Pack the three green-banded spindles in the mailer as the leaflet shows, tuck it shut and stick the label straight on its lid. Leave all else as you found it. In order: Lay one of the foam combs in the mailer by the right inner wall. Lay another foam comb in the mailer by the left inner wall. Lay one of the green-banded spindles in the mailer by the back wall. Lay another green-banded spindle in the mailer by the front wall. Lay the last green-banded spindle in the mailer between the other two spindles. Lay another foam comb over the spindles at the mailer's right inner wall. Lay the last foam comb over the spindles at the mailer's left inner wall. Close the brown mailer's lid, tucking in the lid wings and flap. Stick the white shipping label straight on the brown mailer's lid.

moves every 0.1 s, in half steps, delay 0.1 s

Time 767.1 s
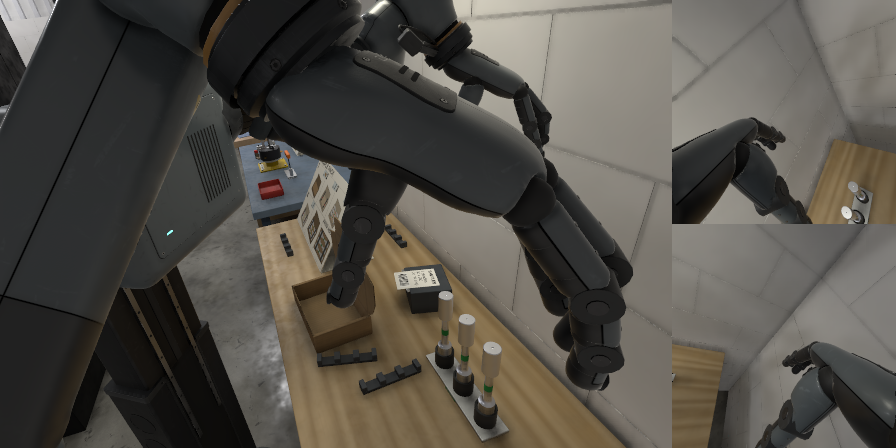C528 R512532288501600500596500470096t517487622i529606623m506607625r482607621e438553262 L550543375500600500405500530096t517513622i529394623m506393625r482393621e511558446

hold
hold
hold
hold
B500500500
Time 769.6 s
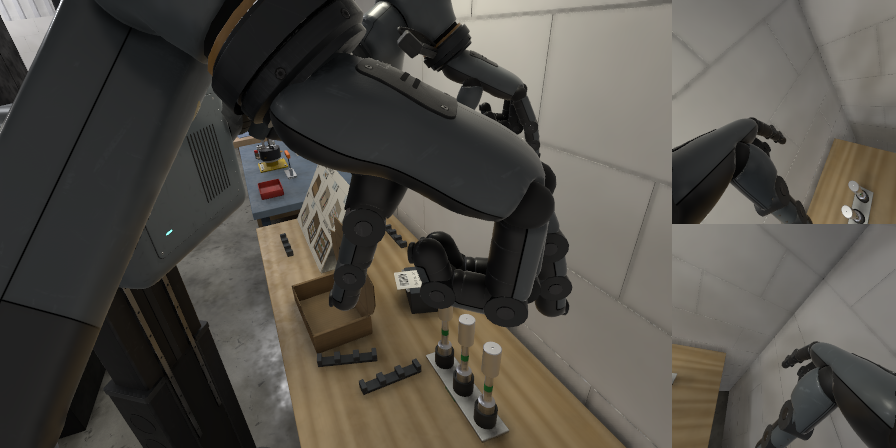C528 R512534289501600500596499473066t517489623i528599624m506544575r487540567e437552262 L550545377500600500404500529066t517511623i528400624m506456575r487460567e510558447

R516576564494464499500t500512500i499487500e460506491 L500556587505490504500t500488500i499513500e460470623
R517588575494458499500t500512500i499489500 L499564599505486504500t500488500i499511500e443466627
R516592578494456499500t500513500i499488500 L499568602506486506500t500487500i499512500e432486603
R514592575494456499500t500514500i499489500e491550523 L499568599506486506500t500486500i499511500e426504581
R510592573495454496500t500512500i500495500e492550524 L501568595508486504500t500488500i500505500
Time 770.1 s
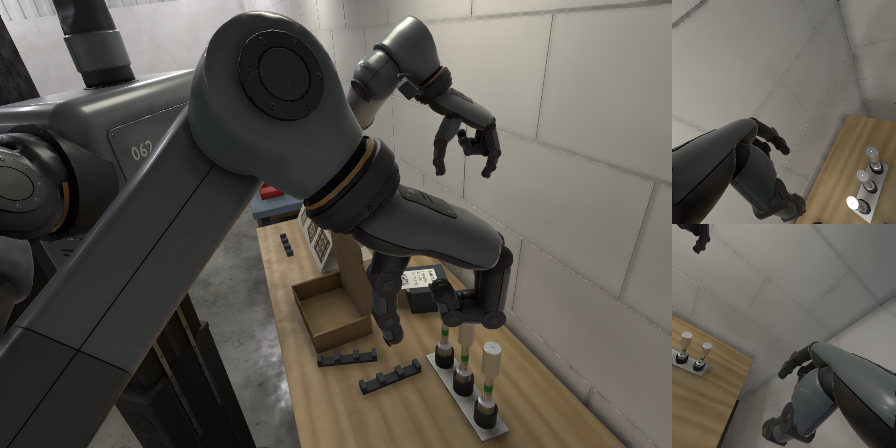C528 R516556307502600493600499510036t517509624i526579625m506544575r487540567e429556261 L549562402496600505402495517036t517491624i526422625m506456575r487460567e497553477

R506592573495456496500t500499500i500498500 L501568595508486504500t499500500i500502500
R502592575494456499500t500506499i499490498m500500498r500500498 L500568597508486504500t500493499i499510498m500500498r500499499
R500590579494456499500t500499500i500498500m500500499r500500499 L499568599507486503500t500501500i500502500m500501500r500499500e422514538
R497590579493456497500t500504500r500500501 L500568601507486503500t500496500m500500501e424518530
R493590579493458497500t500505500i500498500r500500501 L500570601508484504500m500500501r500500501
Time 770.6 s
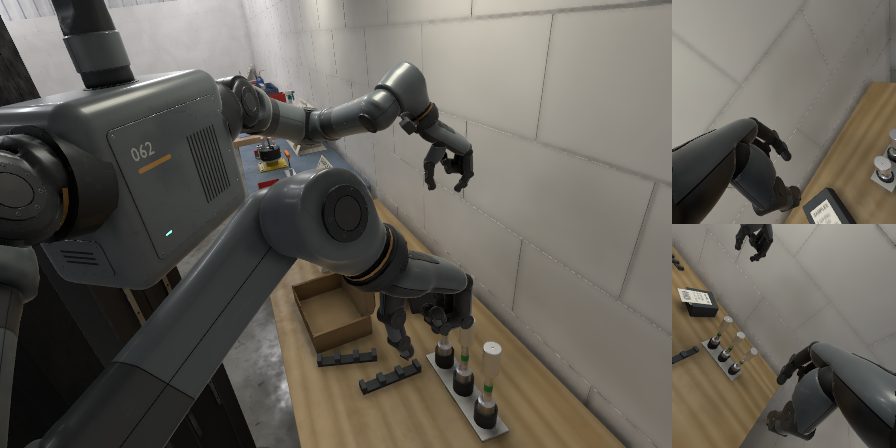C528 R518582328507599489587499550024t517517623i526570624m506544574r487540566e429566266 L549581429491599510401491504023t517483623i526430624m506457574r487459566e475556492

R490588579496458498500t501515498i499487497m500500498r500500498 L501570598508484504500
R489588577496458498500t500501500i500502500m500500501r500499500 L501568598508486504500
R486588577494458499500r500500501 L501568598508486504500t500499500
R483586579494458499500t499494501 L501568598507486503500
R480584578494458499500 L499568599507486503500
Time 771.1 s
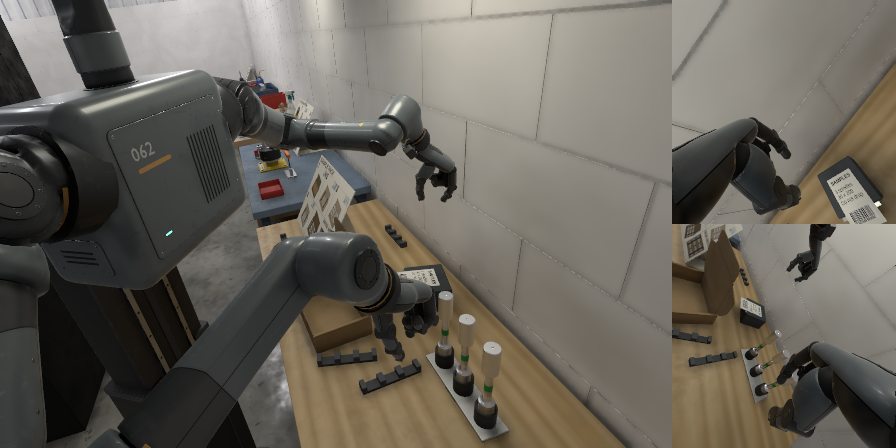C528 R515607349513598487560503580020t517521623i526572625m506544575r487540567e432574273 L549600457485598515402486489023t517481624i526427625m506456575r487460567e457558497

R477584578494460499500 L499568599508486504500
R474584580494460499500 L501570598508486504500e478498503
R473584578496460498500 L501568598508486502500e484500501
R470582578496460498500 L501568598508486502500e490504499
R467580577494460499500 L501568598507486503500
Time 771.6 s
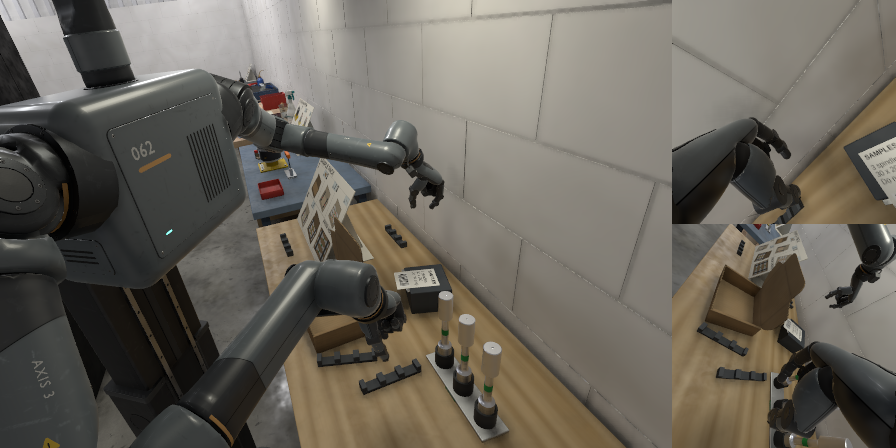C528 R508631371520597487524508597022t517520624i526573625m506544575r487540567e439580283 L548619485479596518405484475022t517481624i526427625m506456575r487460567e449559498

R466580578494462499500 L501568598507486503500
R469578572496466498500 L501568598507486503500
R477574556496472498500 L501568598507486503500
R487566535497480499500 L501568598508486504500
R499550513 L500568597508486504500
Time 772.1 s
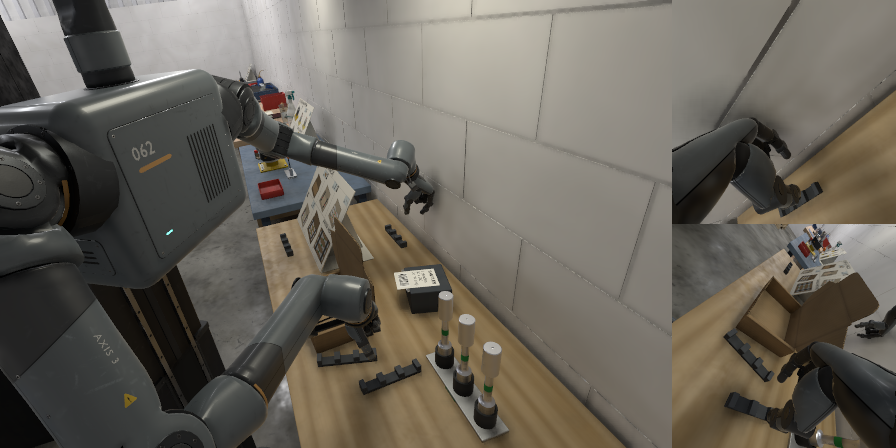C528 R501650389524596489495513599022t517520624i526573625m506544575r487540567e446584296 L548636510473594520409482462022t517481624i526427625m506456575r487460567e451563495

R506532501 L500566589507488503500
R504518499 L506564580504488502500
L509562564502490503500
R511504505 L511554538
R511502505 L512538518497498507500
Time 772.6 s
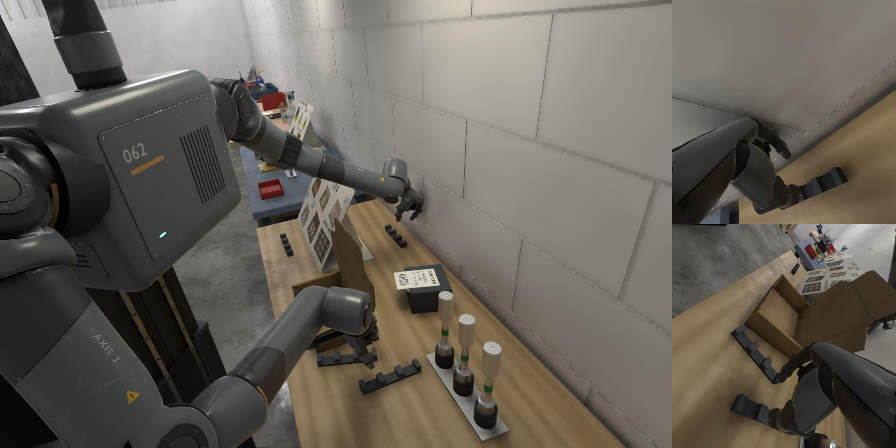C528 R499658390525596490491513599022t517520624i526573625m506544575r487540567e447586300 L543655533470593524414485452022t517481623i526428625m506456575r487460567e458570490

L516520506i500499500
hold
hold
Li500498500
hold
hold
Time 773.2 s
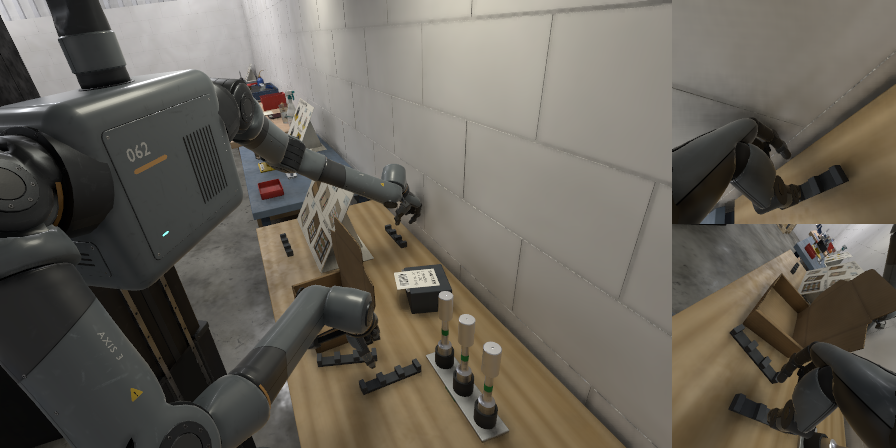C528 R500658390525596490491513599022t517520624i526573625m506544575r487540567e448586300 L543659534471593524414485452022t517481623i526428625m506456575r487460567e459571488

L517500501m500500499
hold
R508504504 Li500498500
R511504505 Li500497500
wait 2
L516504499
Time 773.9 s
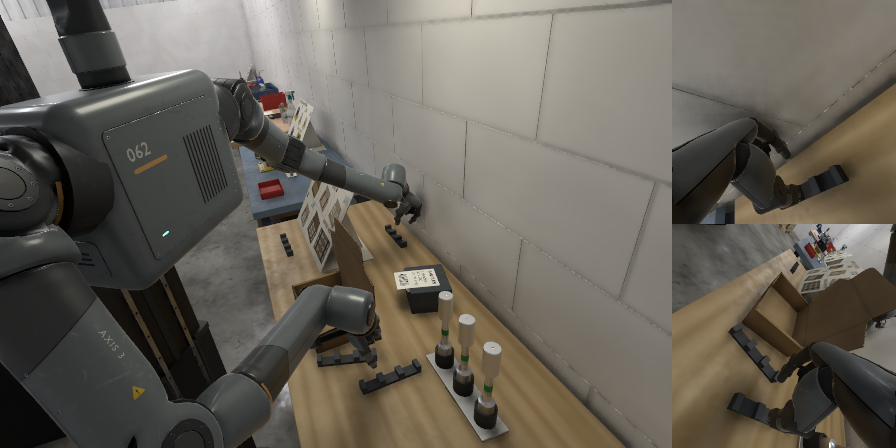C528 R501658390525596490491513599022t517520624i526573625m506544575r487540567e448585300 L543659534470593524414485452022t517481623i526428625m506456574r487460567e459571488

L499518503497496507500m500501500
L482536505
R504502502 L472538504497496507500i500499500m500500501
L471526503498496504500i500501500
L477510501i500502500
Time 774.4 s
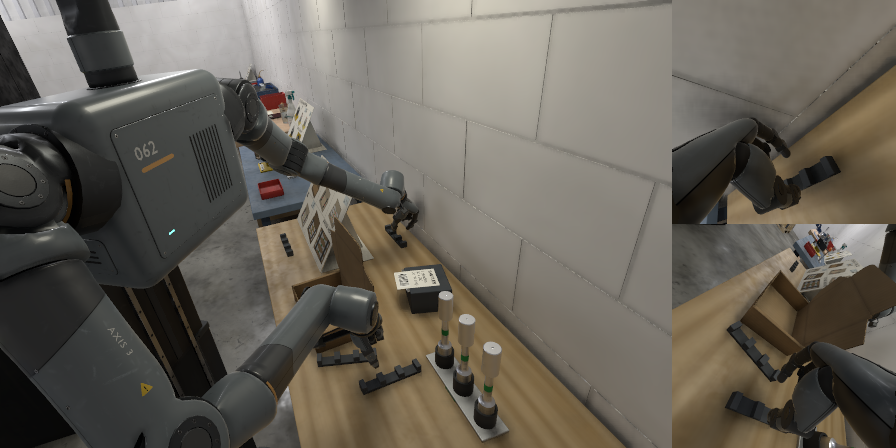C528 R502659391525596489491513599022t517520624i526573625m506544575r487540567e448586300 L540665535468592522415482451023t517481623i526425625m506457575r487460567e459573487

R497500499 L490500499
R500500500500498500500
hold
R503500501500500500500
R500500500 L502500499
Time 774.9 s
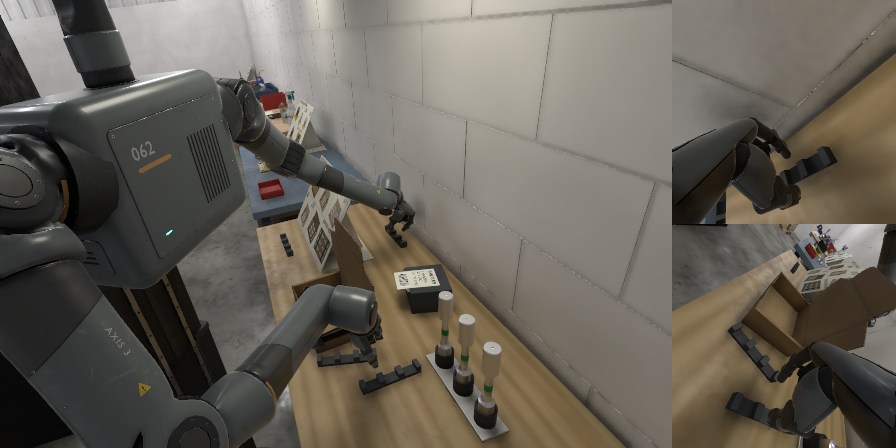C528 R502659391525596490490513599022t517520624i526573625m506544575r487540567e448585300 L537666536467592521416481450023t517481623i526427625m506456575r487460567e458573487

R499504498 L502502496
R506526491 L504518495502500499500
R514548486 L505536497
R520556487 L503540498
R518554491 L502534499
